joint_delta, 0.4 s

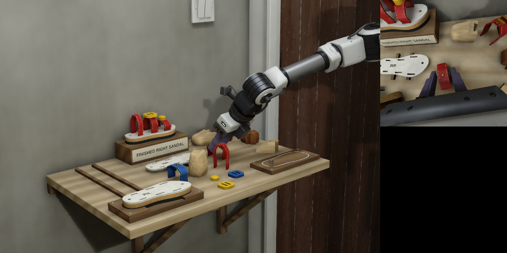R joints 12 94 -105 101 -127 63 80, 768 357 876, 56 24 -79, 39 -92 0, 34. Torso joints 651. Base. Camera -479 1044 1328, 87 -42 -27, -44 -90 -3

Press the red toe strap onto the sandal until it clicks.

R500502501501502502499466 B500500500
